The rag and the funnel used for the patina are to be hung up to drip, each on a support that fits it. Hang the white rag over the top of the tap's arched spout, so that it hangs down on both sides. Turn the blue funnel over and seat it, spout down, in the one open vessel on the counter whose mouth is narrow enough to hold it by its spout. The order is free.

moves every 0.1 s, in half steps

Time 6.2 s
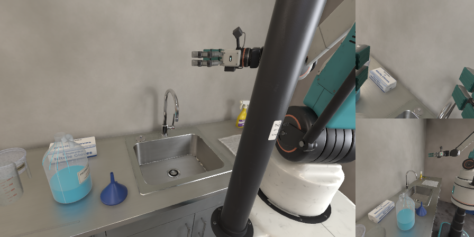C526 R521524433410511541542501591120e582447316

R503498497
R509504503498502499500
R518512515495506496493
R529524530490510492500
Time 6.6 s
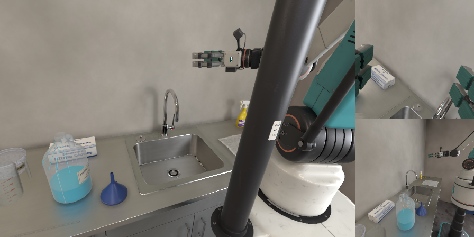C526 R523526436411514544545503589113e581446317

R543536546485514488494
R554546556482516485500
R558550562480518484494
R559552565480518486500
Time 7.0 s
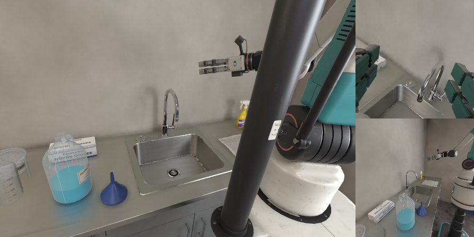C526 R534537449419529551556510582101e580445328

R560552563480518484494
R560552563480520484500
R559552560480520484494
R558552562480520484500
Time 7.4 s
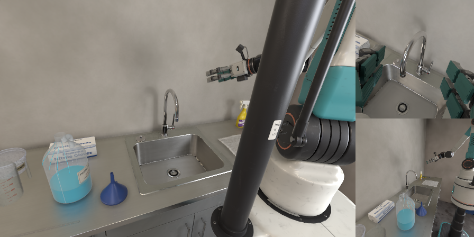C526 R546548462429543556567514573089e581444343

R558552562482518485495
R560552563482518485500
R560552563482520485494
R559550560484520486500
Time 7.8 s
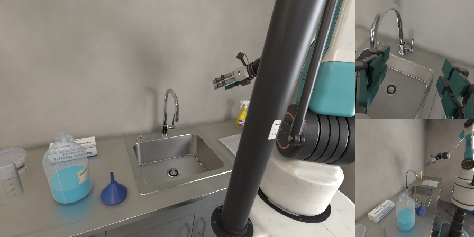C526 R560562478444560558579516559078e584446358

R559550560486518486495
R558552562486520486500
R558552562487520484494
R558550562488520485500
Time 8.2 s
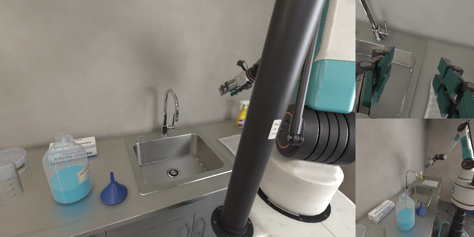C526 R573575493460571558588513546066e586451374

R556550561488520485495
R557550560488520485500
R556550561490520486495
R555548559492520486500
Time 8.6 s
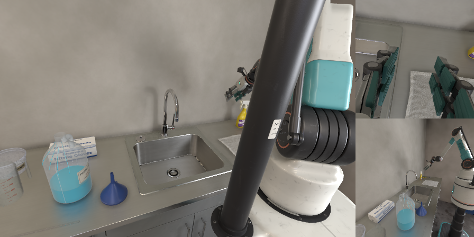C526 R585585506474578557594508533055e589458389

R552544556494518487500
R541534545496516488500
R529524530497512490500
R514510514
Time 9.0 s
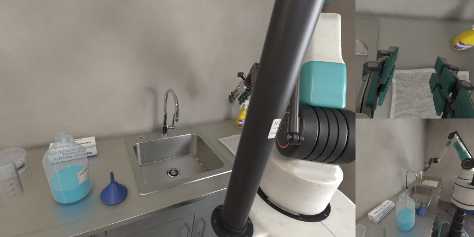C526 R595595517488582556598501521056e590464399

R504500501501502498497
hold
hold
hold
hold
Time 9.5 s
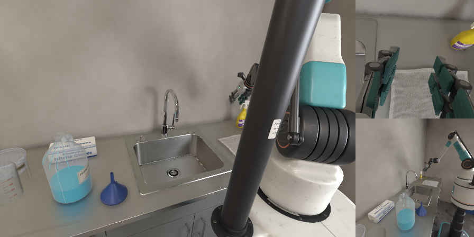C526 R595595517488582556598500520053e590465400

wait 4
R500494496
hold
hold
hold
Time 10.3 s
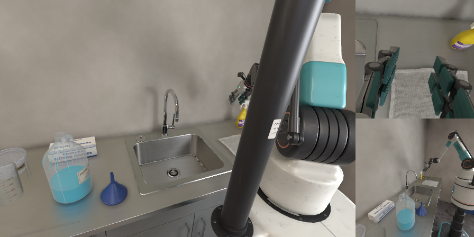C526 R595594517488582556598500520053e590465399

hold
R499502497e499510504
R499514497e499520504
R499526497e500530504
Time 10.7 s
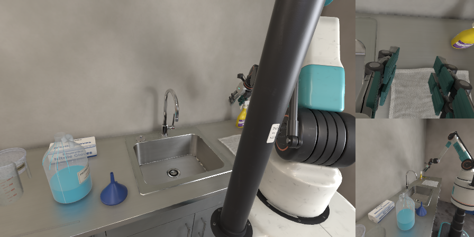C526 R595597517488582556598500520053e590467399

R499534497e500538506
R499544497e501546509
R501542496e501546509
R501540496e500544504
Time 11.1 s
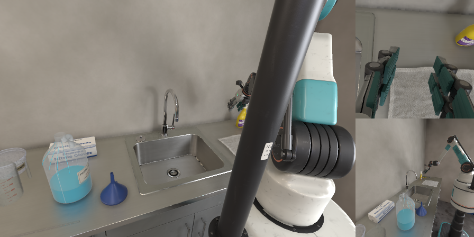C526 R595607517488582556598500520053e590475400

R499534497e499542504
R499536497e499544504
R499538497e499546504
R499538497e499546504
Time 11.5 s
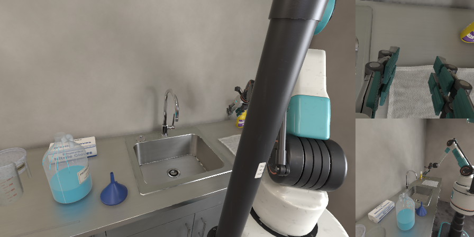C526 R595617517488582556598500520053e590485400

R499540497e500546504
R499540497e500546506
R501540498e500546506
R501538498e499544504
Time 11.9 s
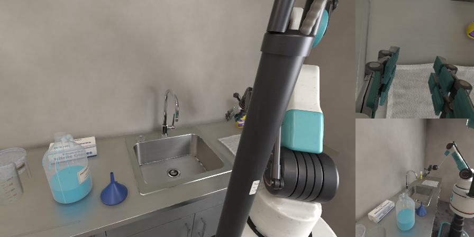C526 R595626517488582556598500520053e590495400

R499536497e499542504
R499536497e499542504
R500534496e499542502
R500532496e500542500
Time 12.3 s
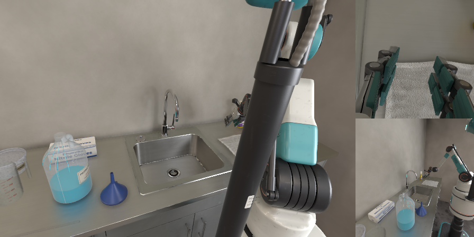C526 R595635517488582556598500520053e590503400

R499528497e500540496
R500518500e498528499
R501506498e499512504
Re500504504
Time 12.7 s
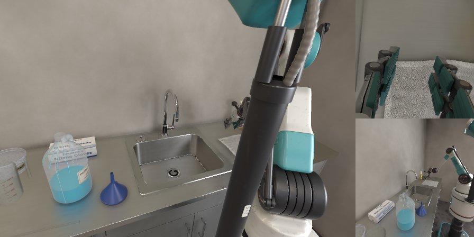C526 R595639517488582556598500520053e590509399

hold
hold
R492512499
R485528499500498500500
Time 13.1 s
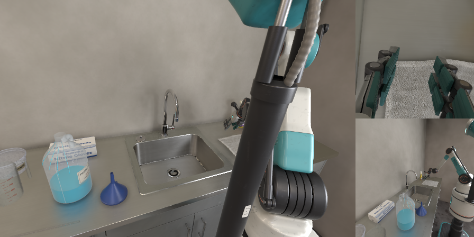C526 R594641517488582556598500521053e590510400

R478546501500496500500
R474560501500496500500
R471564502500496500500
R474560501498496499500
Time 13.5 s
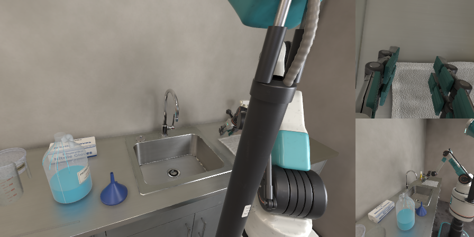C526 R588655518486582556597500524053e589517409

R484548498
R491534497500498500500
R497524497
R499518497
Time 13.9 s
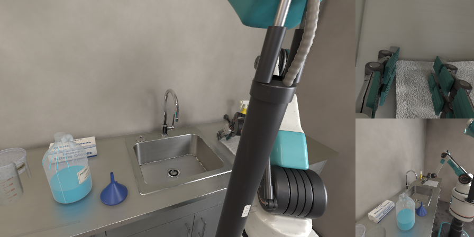C526 R587663518486582556597500525053e589523415

R501510498
R499504497498500499490
R498504499497500501490
R498504499499500502490
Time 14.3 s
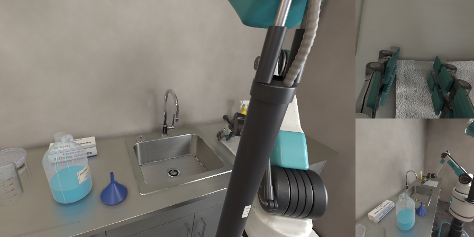C526 R587663517487582556597499525045e589524416

R498504499499500502490
R496506499499500504490
R496504499499500504490
R496506499499500504490
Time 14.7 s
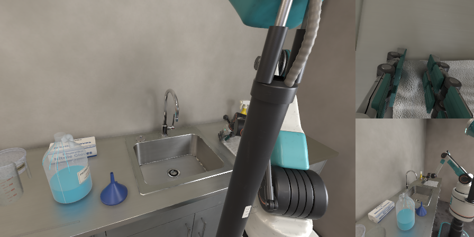C526 R587663517487582556597498525033e589524416

R496506499499500504490
R496504499499500504490
R496504499499500504490
R496504499500500504493
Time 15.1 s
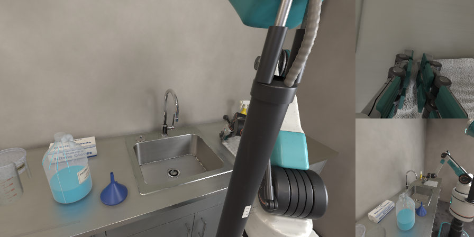C526 R587663517487582555597499525011e589524416

R498504499501500503493
R498504499499500502500
hold
hold
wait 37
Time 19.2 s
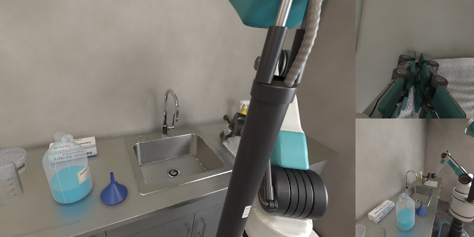C526 R587663517486582556597499525007e589524416

R492486499
R485466499
R479438499502498501500
R474414497502496501500
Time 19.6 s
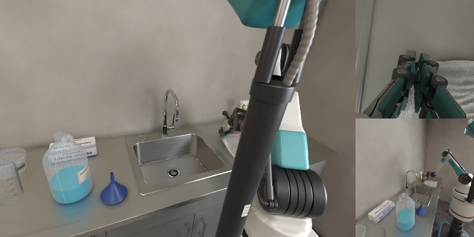C526 R584656518486582555597500526007e587519411

R469402497502494501500
R468398499504494501500
R468398499504496501500
R468396499502496501500
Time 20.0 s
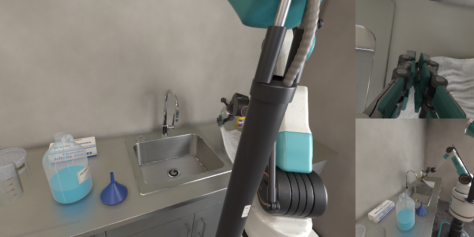C526 R576631518483581555595500530007e584507397

R466396500502496501500
R466396500504494501500
R466396500504494501500
R466398500504496501500
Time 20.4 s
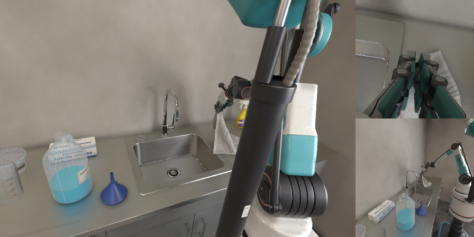C526 R569609518480581555594500533007e581499383

R461400502504494501500
R456400503506494502500
R452402503506494502500
R449404505506492502500
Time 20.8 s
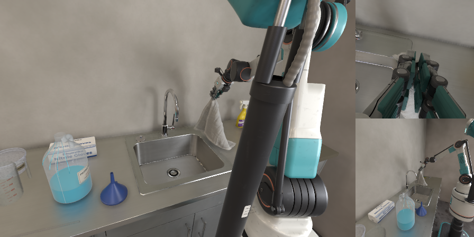C526 R559588519477579556593500538007e579494372

R447406506506492502500
R442408506506492502500
R440410507506492502500
R435412508506492502500
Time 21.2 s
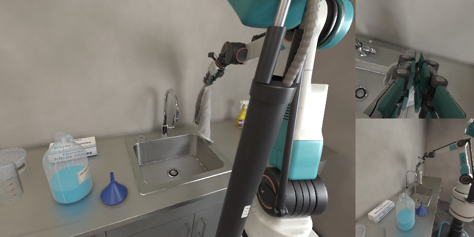C526 R546568521473578557590499543007e578493367

R433414507505492504500
R431418506505492504500
R427424502506490502500
R420432496506488502500
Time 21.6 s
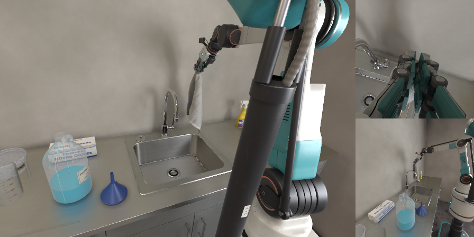C526 R529551522468576557587499549007e575493367

R416444486505488504500
R410458477503488503500
R409472468501486503500
R409484464501484503500
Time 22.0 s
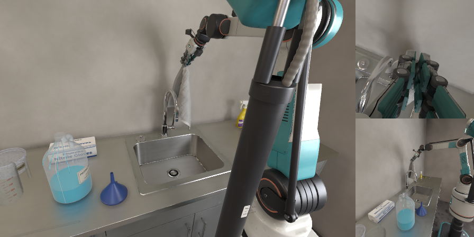C526 R509544517462575555582500558007e572493366

R412494461502484501500
R415498460500486500500
R415504458499486502500
R417508459499486502500
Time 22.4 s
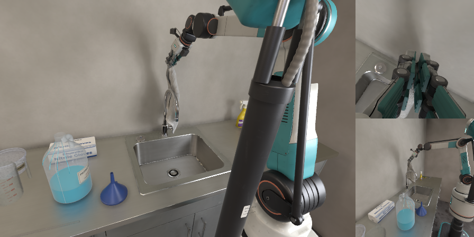C526 R489544508456574550575499566007e569493366

R422512462498486499500
R424518463498486499500
R426522464498486499500
R430524463498486499500
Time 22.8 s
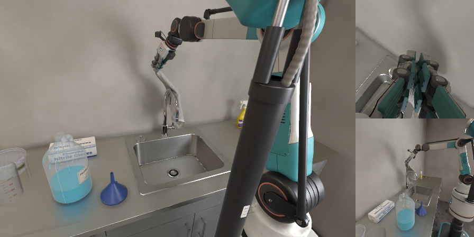C526 R471549500452576545568499573006e564494367

R432526466498486499500
R435530469498488499500
R443542470498490499500
R456556475498492499500
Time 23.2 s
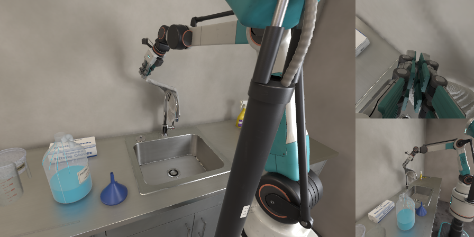C526 R456559494450577540562500579006e559496369

R476564485498494499500
R492570493498496499500
R501572498
R504572500498500499500
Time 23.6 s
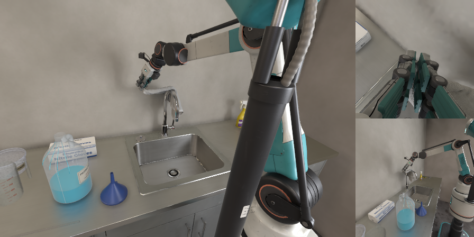C526 R454576493449577538560500580006e556498373

R510570502499502497500
R514568503499502497500
R519566505500504496500
R525564507500506496500
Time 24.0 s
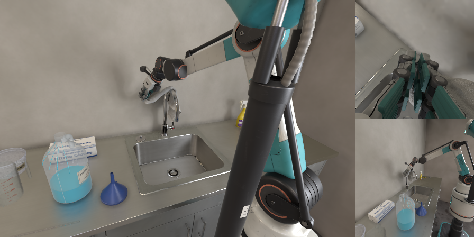C526 R457592494452578539562499579006e553500377

R529558509500506496500
R533554510500508496500
R529544509500508496500
R523532507501506496500
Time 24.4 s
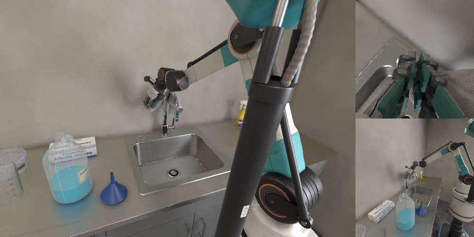C526 R462604496456580542566497575006e552502381

R514516503
hold
hold
hold
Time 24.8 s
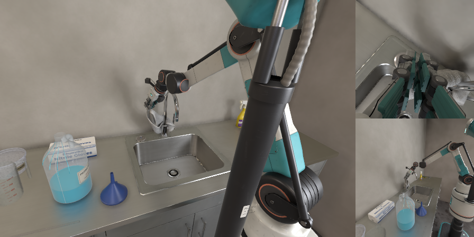C526 R463605497457580542566496575006e551503382

hold
R504496500
R506496500
hold
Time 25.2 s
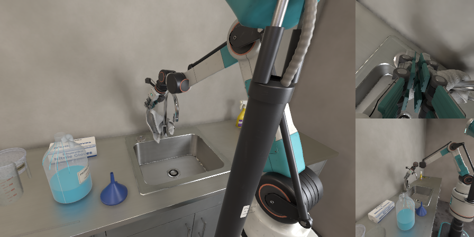C526 R464605497457580542566496575006e551503382

hold
hold
hold
hold
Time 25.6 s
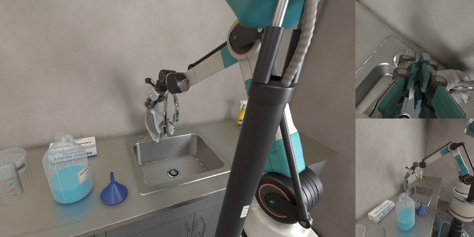C526 R464605497457580542566496575006e551503382

hold
hold
hold
hold
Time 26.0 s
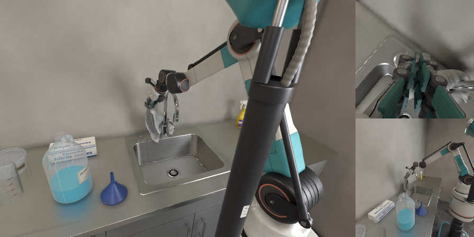C526 R464605497457580542566496575006e551503382

hold
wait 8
R495480496
R486462491499498502500
R477448487499496502500
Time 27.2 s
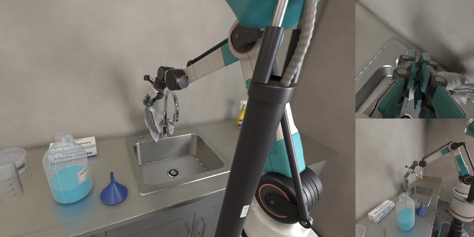C526 R461600496456580542566497575006e552502380

R471438487499496502500
R470432484499496502500
R470430484499496504500
R471430485500496504500
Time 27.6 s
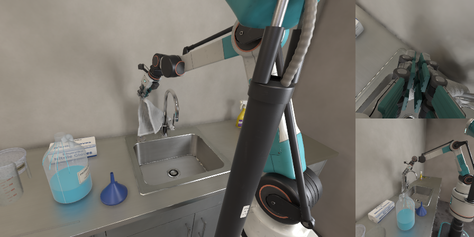C526 R454586493454580539563499577006e553500376

R475430486500496504500
R480428486500496506500
R484426486502494507500
R488426485503494510500
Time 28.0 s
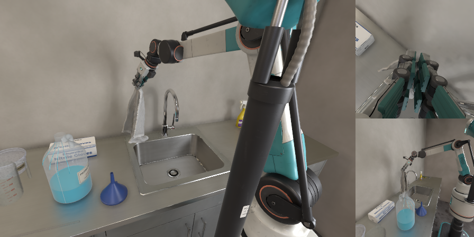C526 R449570490449578538560501580006e554498373

R493424485503494510500
R499424487505494510500
R500424487504496512500
R500424487504496512500
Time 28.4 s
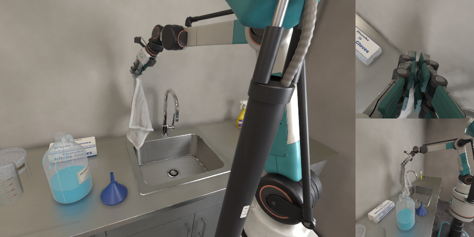C526 R447553487442573538557503582006e558496368

R501426485504494512500
R502438488505496510500
R503454491504498508500
R502474494
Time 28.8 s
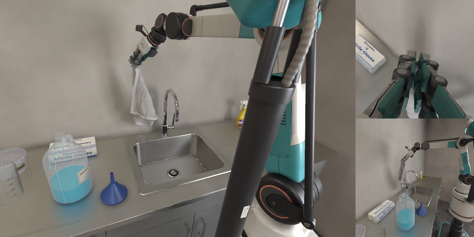C526 R447542485437568538555505583006e561494364

hold
hold
hold
hold
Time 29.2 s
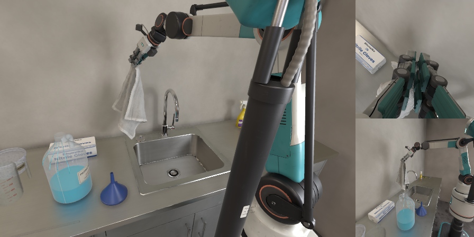C526 R447542485437568538555505583006e561494364

hold
hold
hold
hold
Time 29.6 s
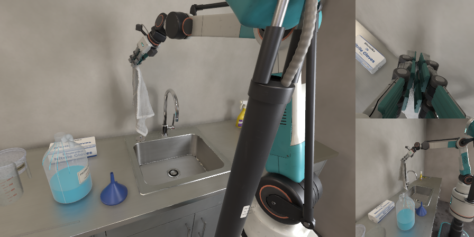C526 R447542485437568538555505583006e561494364

hold
hold
hold
hold
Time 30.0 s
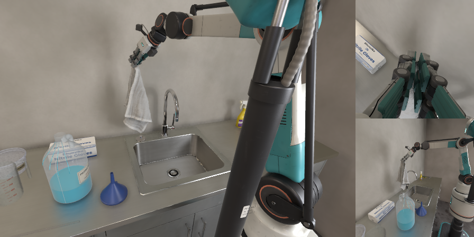C526 R447542485437568538555505583006e561494364

hold
hold
hold
hold
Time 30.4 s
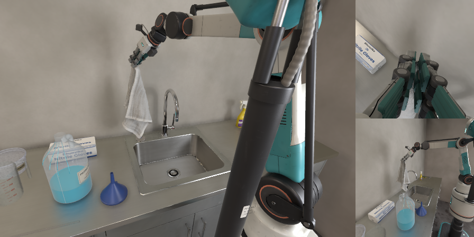C526 R447542485437568538555505583006e561494364

hold
hold
hold
hold
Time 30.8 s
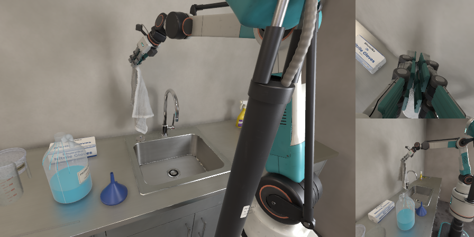C526 R447542485437568538555505583006e561494364

hold
hold
hold
hold
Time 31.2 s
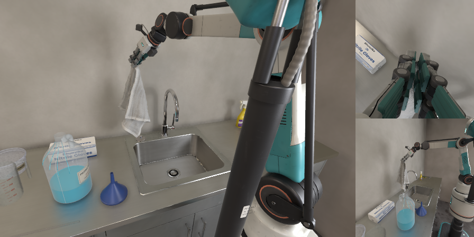C526 R447542485437568538555505583006e561494364

hold
hold
hold
hold
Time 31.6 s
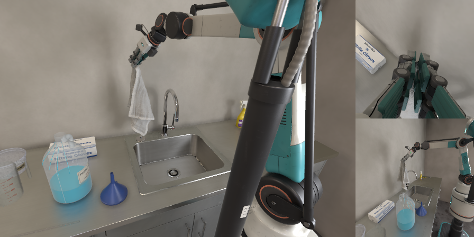C526 R447542485437568538555505583006e561494364

hold
hold
hold
hold
